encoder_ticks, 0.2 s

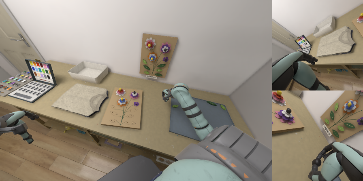R joints -4 36 22 122 59 -102 55, 378 -462 94, 0 -1 -100, 92 -40 0, 7, tips 15 25 90, 15 51 91, 6 38 53. L joints 43 47 -16 136 106 -149 116, 419 205 253, 0 0 -100, -100 0 0, 81, tips 13 10 103, 18 -89 104, 3 -90 105. Torso joints 275. Base. Head -30 40. Camera 114 -43 606, 60 -38 -70, -50 -87 5
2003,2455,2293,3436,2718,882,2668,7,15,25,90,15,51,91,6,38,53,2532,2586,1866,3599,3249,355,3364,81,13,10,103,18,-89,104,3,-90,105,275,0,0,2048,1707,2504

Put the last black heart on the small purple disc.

2066,2435,2217,3439,2692,851,2700,0,15,28,89,16,47,90,6,37,53,2532,2586,1867,3599,3249,355,3363,81,13,10,103,18,-89,104,3,-90,105,275,0,0,2048,1708,2504
